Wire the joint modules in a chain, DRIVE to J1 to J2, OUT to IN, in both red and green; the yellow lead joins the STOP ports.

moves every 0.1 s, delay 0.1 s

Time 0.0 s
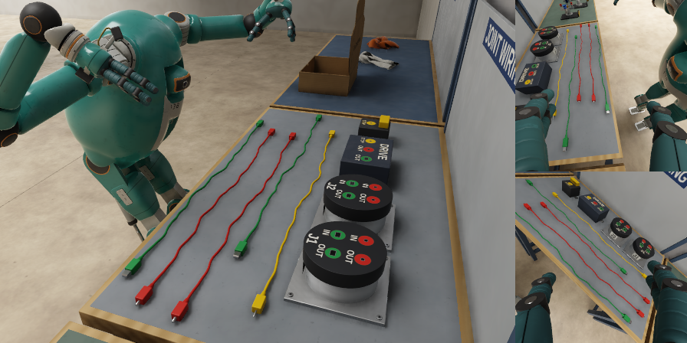C530 R436566450577564499533459415126t500425646i512574647m488574647e345587459 L505563586475567431411513545126t500575645i512426647m488426647e489569676

hold
R499496500 L499495500
R498487500500500499500e509499495 L498485500500500499500e498493494
R497477501500500498500e513495493 L497474501500500498500e494485491
R498473501499500498500e512487492 L497470500e490477491
R499477500e509484493 L499478500500500500500e489478492
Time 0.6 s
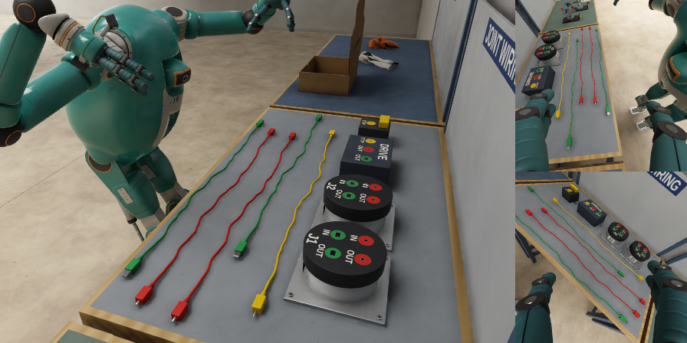C530 R435557451579562499532458415126t500425646i512574647m488574647e350584457 L504553586476568431412515545126t500575645i512426647m488426647e487562673

R501482500500500501500e507484494 L501485500e487481493
R503492499501500502500e506488495 L504496499500500502500e488488494
R504501499500500502500e506496497 L505506499501500503500e494499495
R503504500500500502500e505499498
R501501500
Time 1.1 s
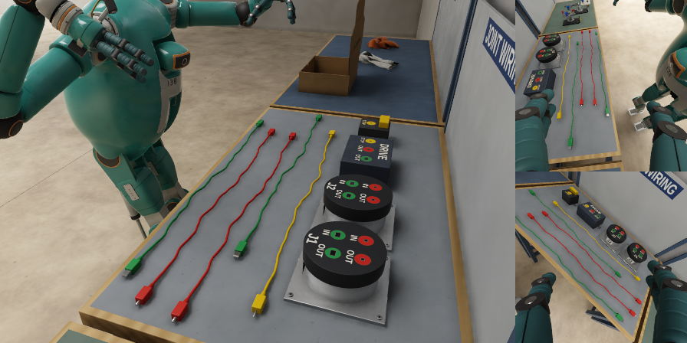C530 R436554450577564499533459415126t500425646i512574647m488574647e353580455 L505551585474567431411511545126t500575645i512426647m488426647e483558670

hold
hold
hold
B501497499
B502493498
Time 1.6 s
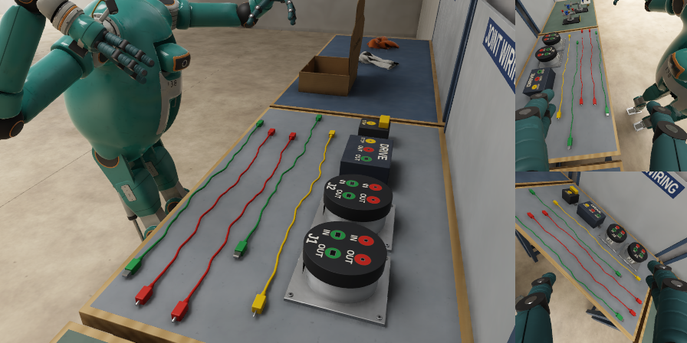C530 R436553450577564499533459415126t500425646i512574647m488574647e353580454 L505550585474568431411512545126t500575645i512426647m488426647e484558670

B504488496
B505484495
B506480494
B507477493
B508473492
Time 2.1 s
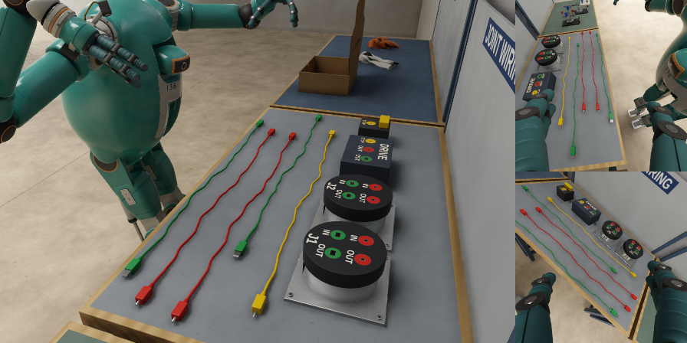C530 R435553440577564497531459414126t500425646i512574647m488574647e352580445 L506550574473568431412512547126t500575645i512426647m488426647e487558659

B508470491
B509468491
B510466490
B511464489
B511463489
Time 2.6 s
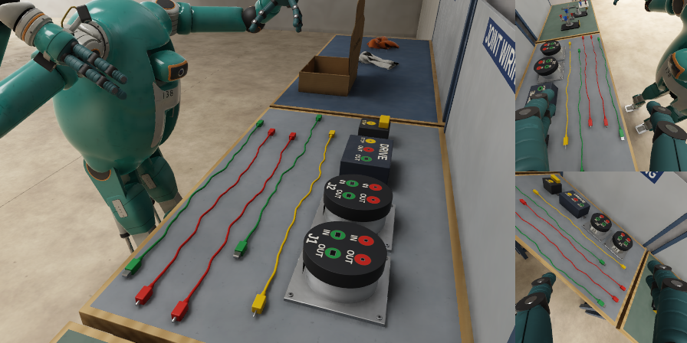C530 R431553420577564495528459413126t500425646i512574647m488574647e348580429 L508550551470568432414512550126t500575645i512426647m488426647e491558636

B511462489
B511462488
B511462488
B511463489
B511464489
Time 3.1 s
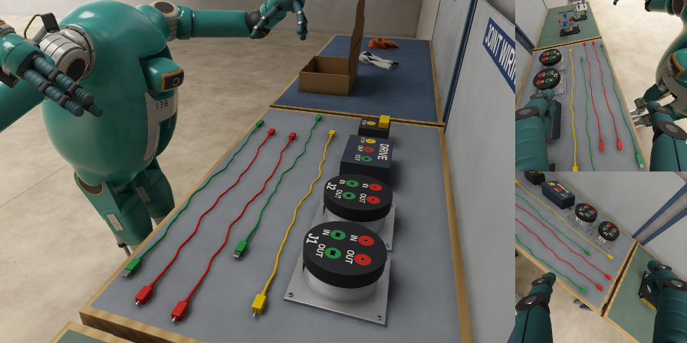C530 R426553397576564491524459412126t500425646i512574647m488574647e344580409 L508550524468568434416512554126t500575645i512426647m488426647e496558611

B510465490
B509467490
B509470491
B508473492
B507477493
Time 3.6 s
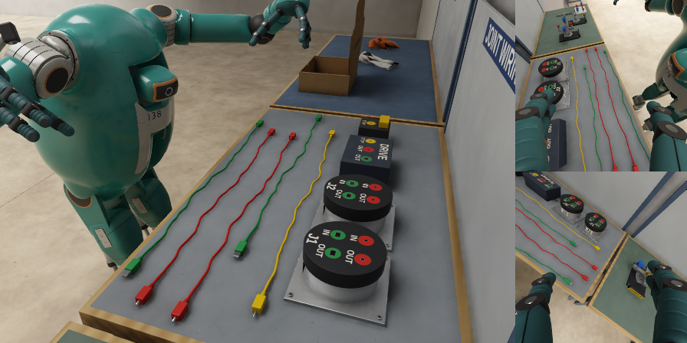C530 R422553377576564489521459411126t500425646i512574647m488574647e340580393 L508550502465568435418512557126t500575645i512426647m488426647e498558589

B506480494
B505484495
B504487496
B502492497
B501496499
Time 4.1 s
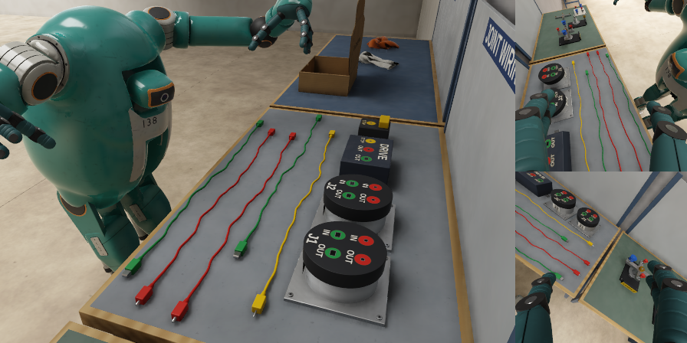C530 R419554368576564487520459411126t500425646i512574647m488574647e337580385 L508550491464568436419512558126t500575645i512426647m488426647e500558579

hold
hold
hold
hold
R507489501500499493500t500501500i500499500m500499500 L498493495496499504500t500498500i500502500m500502500
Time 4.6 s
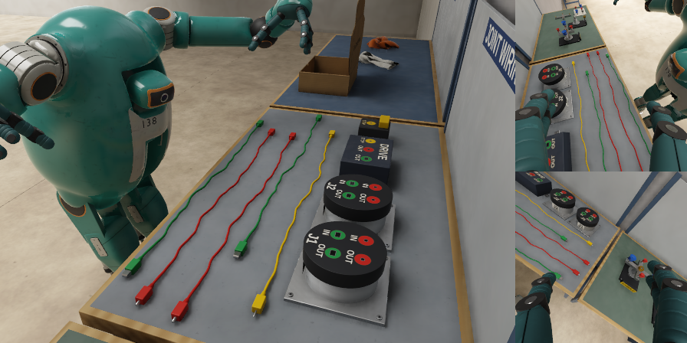C530 R419553368577563487519459411126t500425646i512574647m488574647e337580385 L508550491464567435419512558126t500575645i512426647m488426647e500558579

R514475504500498486500t500510500i500490500m500490500 L496486492492497509500t500490500i500510500m500510500
R519465506501498480500t500512500i500488500m500488500 L494483493488494515500t500488500i500512500m500512500
R522458508502497476500t500511500i500489500m500489500 L494483497486491521500t500489500i500511500m500511500
R522450512505495472500t500508499i500490499m500490499 L495486504486489526500t500492500i500511500m500511500
R520445514509493469500t500506500i500489500m500489500 L497491511488488530500t500494500i500511500m500511500
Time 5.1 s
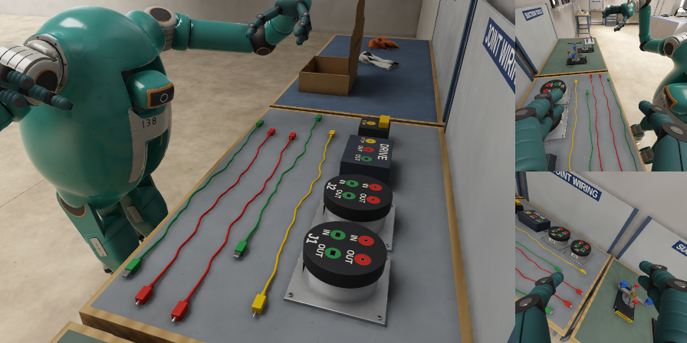C530 R430533372595531494508457410104t500439646i512560647m488560647e346584382 L505541489457540419411497545104t500561646i512440647m488440647e498567582

R516446515513491469500t500506500i500489500m500489500 L498496517491488531500t500495500i500511500m500511500
R513450514517489470500t500506500i500488500m500488500 L499500520494488532500t500494500i500511500m500511500
R512460511522487474500t500507500i500489500m500489500 L499503521496489533500t500493500i500511500m500511500
R512472508526486479500t500508500i500489500m500489500 L499505521496489533500t500492500i500511500m500511500
R513483503528485484500t500508500i500488500m500488500 L500506520497490533500t500492500i500511500m500511500
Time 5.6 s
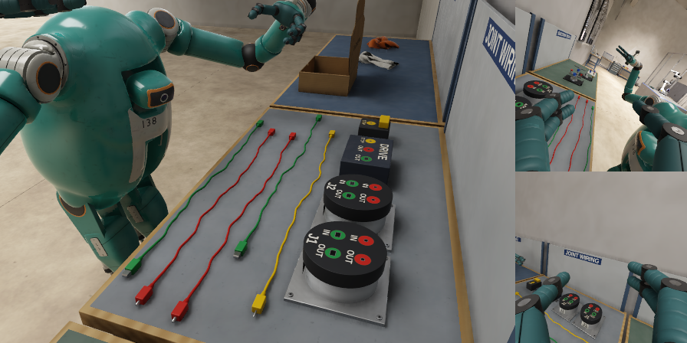C530 R437508379597480515512488402078t500448646i512543647m488543647e362591380 L504540499465505407419448528078t500552646i512457647m488457647e487584598

R515492500530484488500t500509500i500488500m500488500 L500507519499491533500t500491500i500512500m500512500
R517500496531483492500t500509500i500488500m500488500 L501508517499491533500t500491500i500512500m500512500
R519505493532483495500t500509500i500488500m500488500 L502509516499492533500t500491500i500512500m500512500
R520510490532484497500t500511500i500493500m500493500 L504509515499492533500t500491500i500511500m500511500
R521514488533485498500t500512500i500494500m500494500 L506510513499492534500t500489500i500506500m500506500e476498529
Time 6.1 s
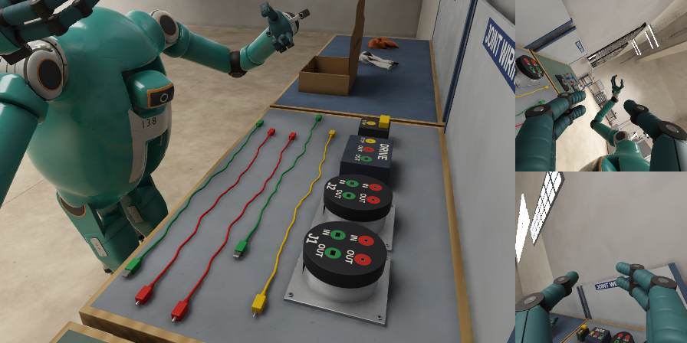C530 R447507377586455523542539418048t500462646i512526647m488526647e373601385 L505544508485486402461410519048t500539646i512474647m488474647e472591613

R522516486533485499500t500512500i500496500m500496500 L509511511499491534500t500488500i500504500m500504500e477494527
R523517486533485499500t500506500i500499500m500499500 L512512511499491533500t500487500e479492524
R523518484533486499500t500511497i500490497m500490497 L515512511498491532500t500490497i500509497m500509497
R524520483533486500500t500504500i500499500m500499500 L518514510497490533500t500496500i500501500m500501500
R525519481534487500500t500510497i500493498m500493498 L521514511496489533500t500499500i500499500m500499500
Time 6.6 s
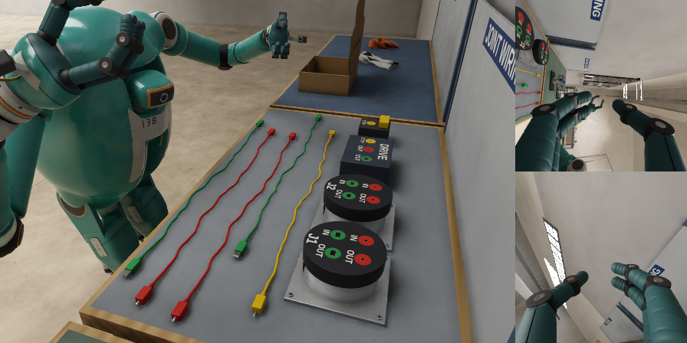C530 R459517369580442514559575470026t500476645i512519646m488519646e379610391 L513551514513481403518404521025t500523645i512481646m488481646e461586626

R526518480534488499500t500519493i500487496m500487496 L524515512496489532500t500500501
R527519479534489499500t500499501i500503501m500503501 L528516513495488531500
R528519479534490499500 L532516514493486531500
R529519477535491499500t500489504 L535517516492485530500
R530518476536492498500 L538517518492484529500
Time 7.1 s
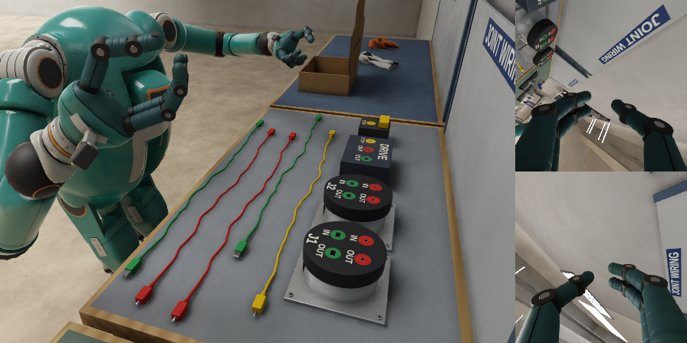C530 R474527357579439491560573533026t500478645i512521647m488521647e380611392 L529560522546488412561432541028t500523646i512478646m488478646e458576632

R531517477536493498500 L541517519491483528500
R532518477536493498500 L544518520489482528500
R533518476536495498500 L545519520488482527500
R534518476537497499500 L546519521488481526500
R534517478537498500500 L546519520487481526500
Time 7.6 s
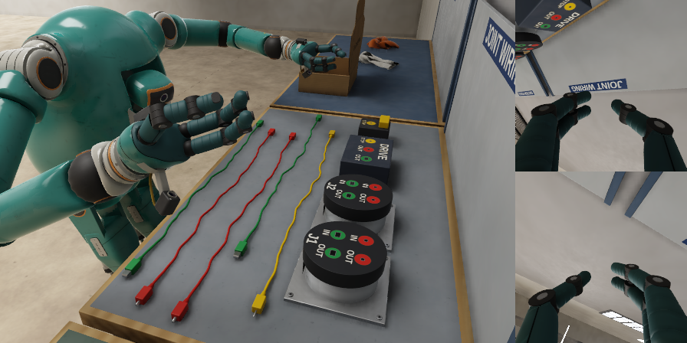C530 R492536344579452462556532576028t500477645i512522647m488522647e378592378 L554570533575503434565478573028t500523646i512478646m488478646e464567631

R533517481537499500500 L544520518486481525500
R532516486536500501500 L542520514486481525500
R532516490536500502500 L540521511486481525500e524502479
R530516494537501503500 L536521506485481525500
R528518499537502504500 L531522501485481526500
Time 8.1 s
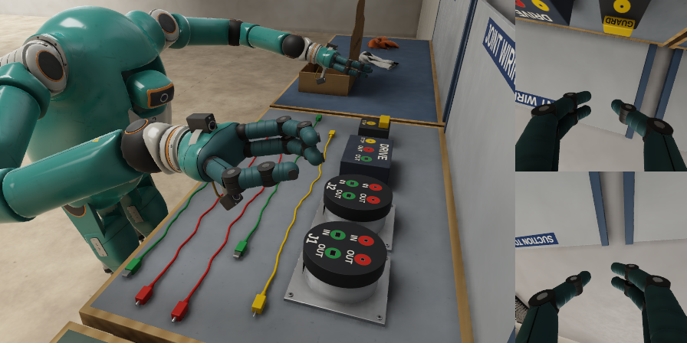C530 R510546336579487440556477580028t500477645i512522647m488522647e393578374 L576583542587527460534525591028t500523646i512478646m488478646e476567621

R524518505536504505500 L526519497486481526500
R521522510536505507500 L520521493487480526500
R516526516535506509500 L512521490488480526500
R511529520534507511500 L505520488489480527500
R505534524533508514500 L497519489491480527500
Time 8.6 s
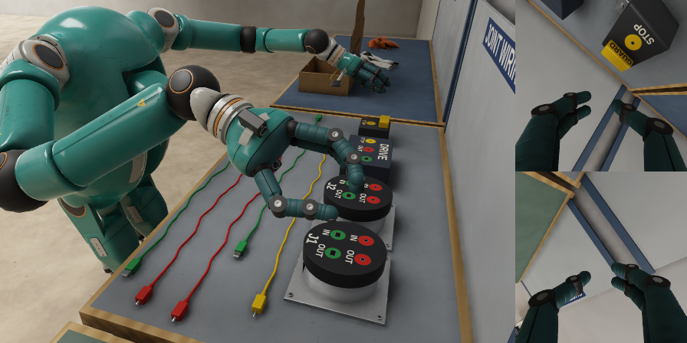C530 R520559343571538441569443546028t500477645i512522647m488522647e412573378 L585594539577561481481551584028t500523646i512478646m488478646e489569603

R499539528531510516500 L490519490492479526500
R492544530529512518500 L483519494494478526500
R486548530527513520500 L477518497496477526500
R480551528524514521500 L471517502498476525500
R476553526521514522500 L467518506500476524500
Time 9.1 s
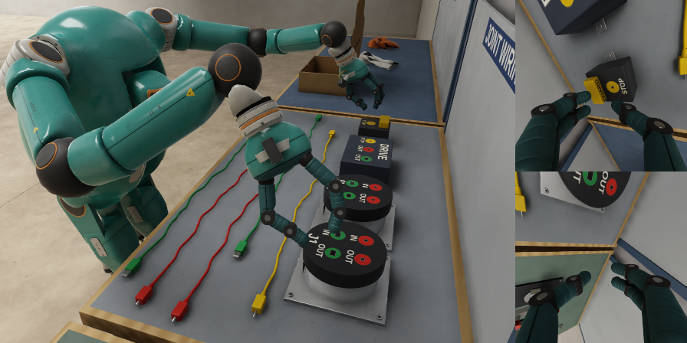C530 R514585359538584462591459500029t500477645i512522647m488522647e426573385 L575605537545589500428536559028t500523646i512478646m488478646e496568587

R473551523518514521500 L466517510502477523500
R473546520514513519500e506507508 L467514511503478521500
R477536515510511516500e501502502 L473510510504483515500
R483526510507508512500e500498499 L480507508503488511500
R486522507505507509500e499499498 L483508508503491509500
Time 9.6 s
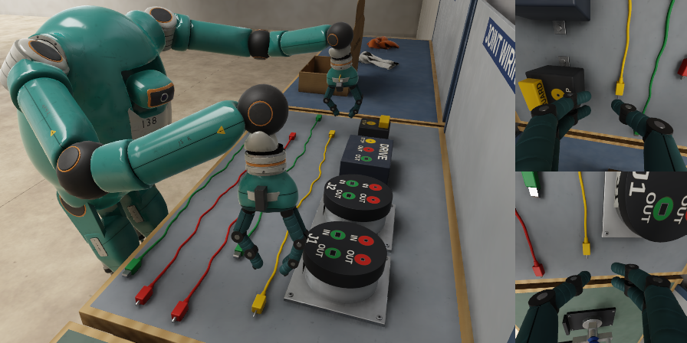C530 R501608369502598479596493474029t500477645i512522647m488522647e429576388 L558612542511598514405507529028t500523646i512478646m488478646e497569582

R488516506504505507500e498498498 L487503506502493507500e500495501
R492510504503503504500e498499499 L492502504502496504500
hold
hold
R501500499
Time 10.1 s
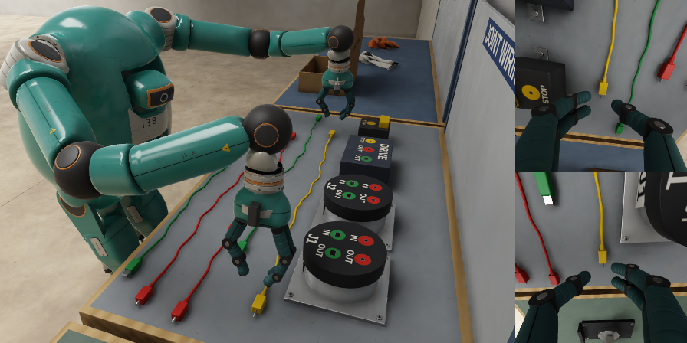C530 R497613371495598484595500469029t500477645i512522647m488522647e428575387 L554612544504598517403500523028t500523646i512478646m488478646e497568583

hold
R500501500 L500501500
R501509501e498500499 L499509502499502500500
R501517501e497500498 L499518504499504500500
R501522500e498504499 L499526506500506500500
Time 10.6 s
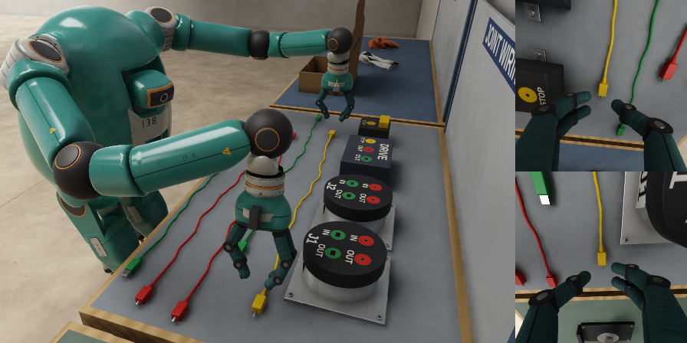C530 R497616371495598483595500469029t500477645i512522647m488522647e428575387 L554616545504599516403500525028t500523646i512478646m488478646e496570584

R502525500 L498529505500506500500
R502525501 L499528504500504500500
R502521501 L500523502500502499500
R501516500 L500517500
R501510500 L500511500
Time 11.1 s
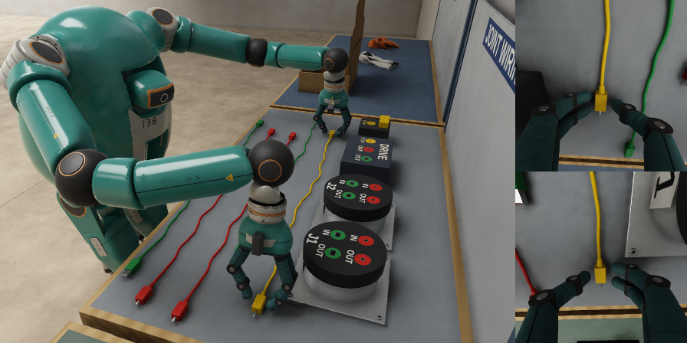C530 R498628371495598483595500469028t500477645i512522647m488522647e427580389 L553629546506598516405501532028t500523646i512479646m488478646e494576586

R500505500 L499507500
hold
Li500499501
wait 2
Ri500502501 L500505499t500501500i500499502
L499502498
Ri500502502 L499501497
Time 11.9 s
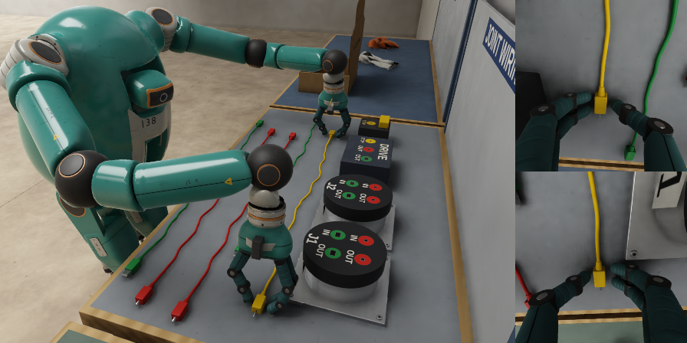C530 R498628371496599483595499468028t500477645i512521645m488522647e427580389 L553629546506599516405501532028t500523645i512478646m488478646e494576586

L499500496500501501500
Li500498502
Ri500503502
Ri500503502
hold
Rt500504500i500498502m500495500 Lt500496500i500505500m500504500
R499502500t500511500i500491501m500489500 Lt500489500i500506499m500511500
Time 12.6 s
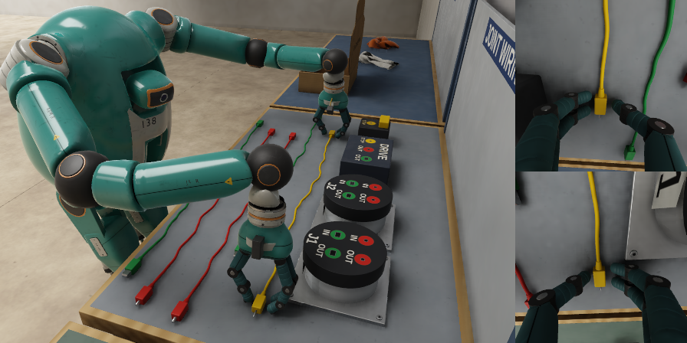C530 R498628371496599483595499468028t500477645i512521646m488522647e427580388 L553629546506599516405501532028t500524645i512479647m488478646e494576586

R498501499500501501500t500510497i500493498m500492497 L500501500i500507499
R498501499t500524489i500480492m500481492 Lt500495500i500507499m500505500
Rt500534478i500471485m500472485 Lt500501500m500500499
R500500500500500501500t500534478i500472486m500471485 Lt500492497i500505498m500507497
Rt500527484i500476489m500476489 Lt500476488i500515493m500519492
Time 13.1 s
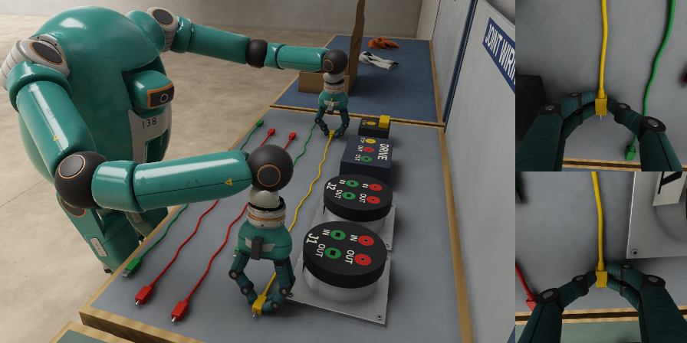C530 R498628371495598483595499468010t500487643i512515645m488514645e427580388 L553629546506599516405500532015t500517646i512485647m488485647e494576586

R500500501t500524488i500479492m500479491 L500501500t500464478i500525487m500528486
Lt500462473i500529484m500532483
Ri500479491 Lt500463474
Lt500464475i500530484
hold
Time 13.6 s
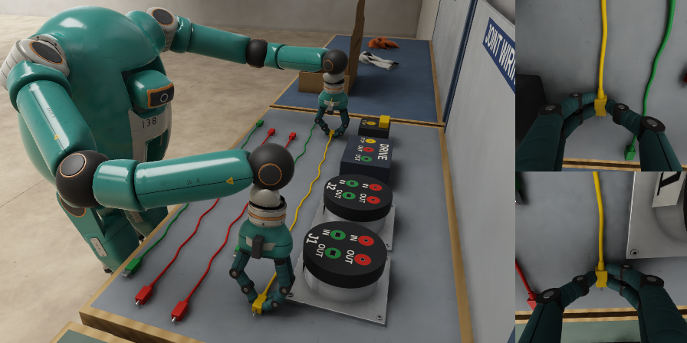C530 R498628371494598483595500468011t500487644i512515646m488514646e427580389 L553629546506599516405500532010t500513644i512485646m488486646e494576586

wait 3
R500502500
L499502500
hold
L500501500
hold
R500499500 L500499500
R501489502 L500490498500499500500
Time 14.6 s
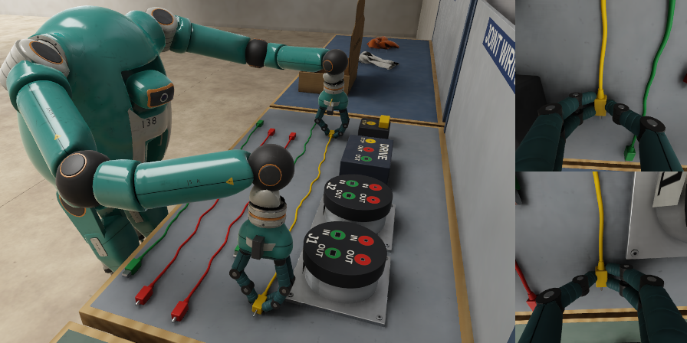C530 R498628371494598483595500468011t500487644i512515646m488514646e428580389 L553629546506599516405500532010t500513644i512485646m488486646e494576586

R503475504500500499500 L501477496500497499500
R507457508499500498500e505480496 L502461495499490498500
R509447514499500497500e506466493 L502452496497483498500e507474498
R513444523500502494500e504458492 L503454499495479498500t500471482i500525487m500530485e505468503
R515448531501505491500e503458494 L504461504493477497500t500476487i500521490m500526488e502470509
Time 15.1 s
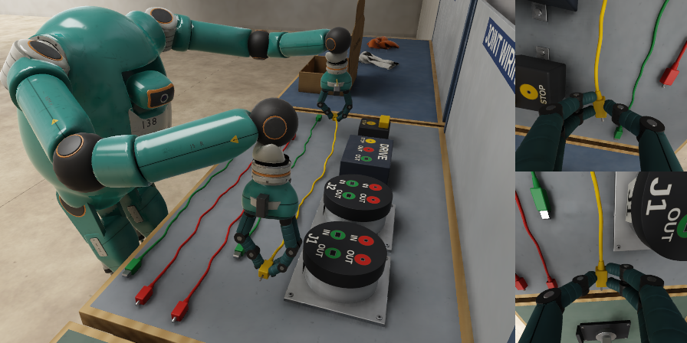C530 R502605378500598483594494467011t500487644i512515646m488514646e430566386 L554609544506599513401505510008t500511643i512486646m488486646e497565585

R517458541503510489500e504468498 L505469508491476497500m500525488e499480513
R519465547506515486500t500524487m500478490e508486503 L506472511490477496500
R519472548508517484500 L507474513489478495500
R518478548509517483500 L507477515488479494500
R517480546509517482500 L507478517487480493500
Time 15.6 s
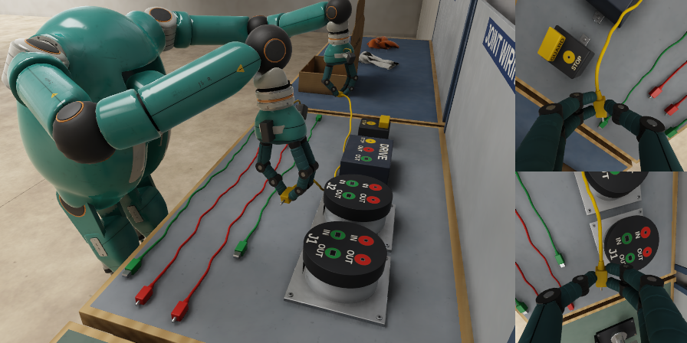C530 R512587402522597490578476443011t500486644i512515646m488514646e433559387 L558594549512599498406511467009t500512644i512486646m488486647e495558595

R516482545509516481500 L506480518486481491500
R516482545509516481500 L506482519486482490500
R517482546510515480500 L507483520487482489500
R520483547509515480500 L508484520488481488500
R522486547509515480500 L508485521488481488500
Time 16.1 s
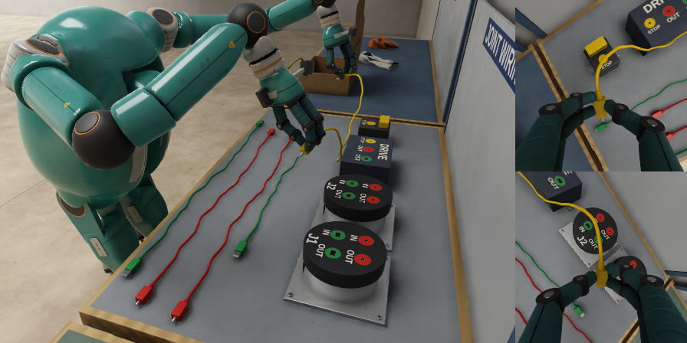C530 R522576427553585495547466419011t500486644i512514646m488514646e439565393 L562584559535592483427516434009t500512644i512486646m488486647e486559610

R526490548509514479500 L509484520489482487500e481505523
R530494549509512479500 L510484519489483486500
R534498549510509478500t500526485i500477489m500477489e517519528 L515483515489484485500t500476487i500520490
R538505548511505477500e514525528 L519486508489485484500
R540507546512501476500t500529482i500474487m500474487e509529527 L522491493489487481500
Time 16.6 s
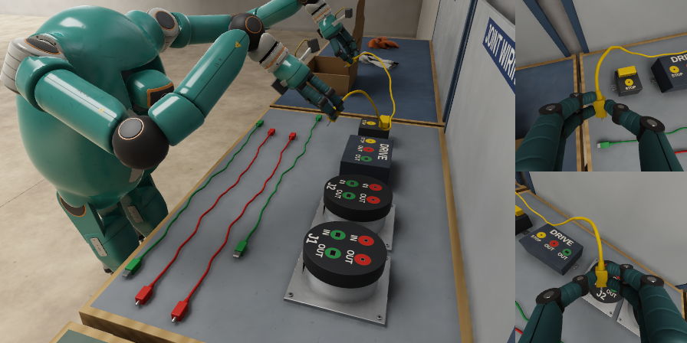C530 R540573454581559496517470406011t500487644i512514646m488514646e448574407 L569575567564574481456515412009t500512644i512486646m488486647e478562620

R541508545512498477500t500532479i500471485m500471485e506530529 L522497480489491479500
R542509546513497479500t500534478i500470484m500470484e507529534 L519505471489496479500t500474486i500522489m500527486
R542512547512496481500t500533478e507526540 L516512467488499478500t500471483i500525487m500530484
R539520547511497484500e506524545 L514522465488500478500t500468479i500527485m500532481
R533527547510499488500e505521549 L511531465488501478500t500466478i500528484m500533480
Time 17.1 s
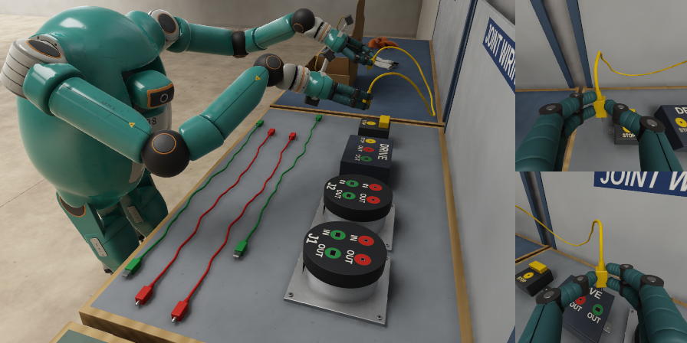C530 R562578480596526509513487402010t500487643i512514646m488514645e452588428 L580578552589538474468510406008t500512644i512487645m488486646e477580615

R524538544508500492500e501520549 L505545469490501482500t500467479m500533481
R517543539505500495500 L499551475492500487500i500528485
R510536529 L495543483495500492500t500468480i500526486m500531482
R505527519501500500500 L495533490t500473485i500522489m500527485
R503516511t500531480i500471484m500472485 L497519495t500477488i500520491m500525488
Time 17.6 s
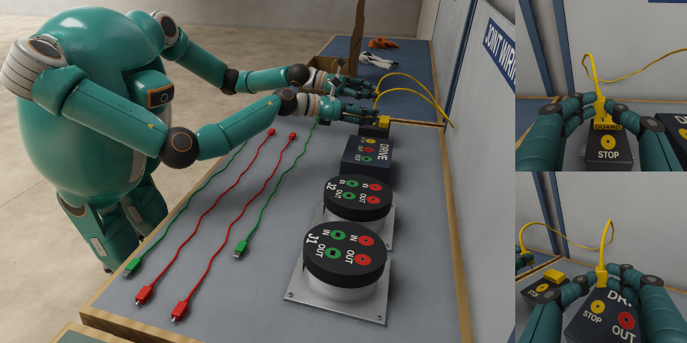C530 R570597499598518512513495401010t500487643i512514646m488514645e452595449 L580599540594516470469504405008t500512644i512487645m488487646e468607601

R502511507t500526485i500476488m500476488 L499511497
Rt500523488i500478490m500478490 L500505499t500476488
R501502500500500500500
hold
R500500500
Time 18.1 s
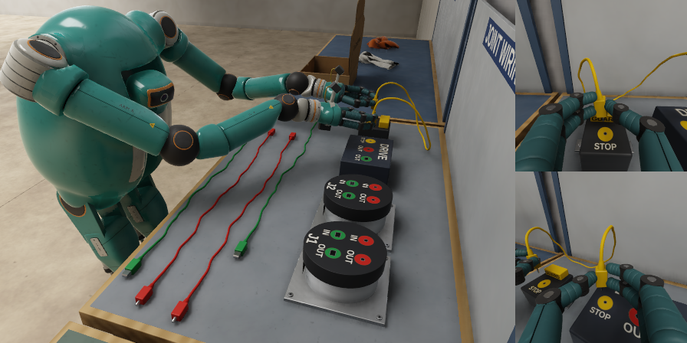C530 R570599500598518512513495401011t500487644i512514646m488514646e451595452 L580602539594516470469504405009t500513644i512487645m488487646e467609600

Lt500477488i500518491m500524488
hold
L500499500
R500499500 Lt500478489i500518492m500523489
L500499500
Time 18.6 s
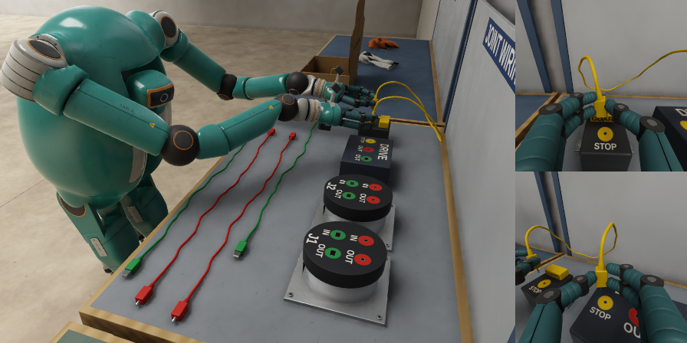C530 R570599501598518512513495401011t500487644i512514646m488514646e451595452 L580602539594516470469504405009t500513644i512487645m488487646e467609600

hold
hold
hold
Li500517492
hold
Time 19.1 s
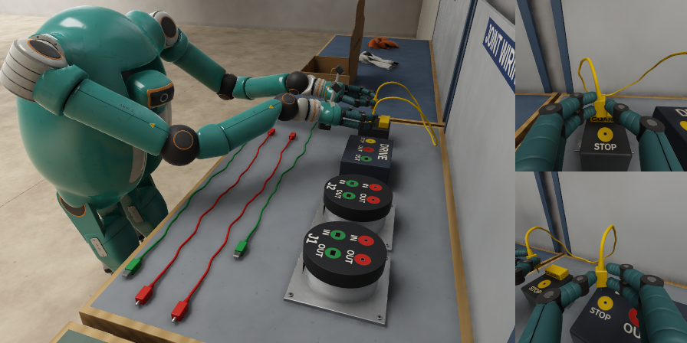C530 R570599501598518512513495401011t500487644i512514646m488514646e451595452 L580602539594516470469504405009t500513644i512487645m488487646e467609600

hold
hold
hold
hold
hold
